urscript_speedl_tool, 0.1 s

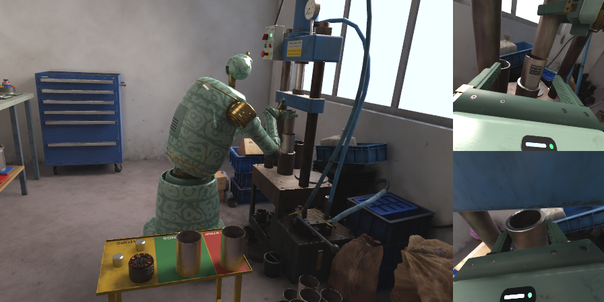R 428 297 1923, 77 10 64, 64 0 -77, 63. L 279 425 1983, 98 -3 -18, -18 1 -98, 108. Base. Camera 1141, 1 28 96, 100 -5 0

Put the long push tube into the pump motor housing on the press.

speedl(in_tool([-0.128, -0.006, 0.037, 0.00, 0.00, 0.00]), a=5) # right
rq_move(134) # right
speedl(in_tool([0.000, 0.000, 0.000, 0.00, 0.00, 0.00]), a=5) # left
rq_move(5) # left
set_base([0.000, 0.000, 0.00])
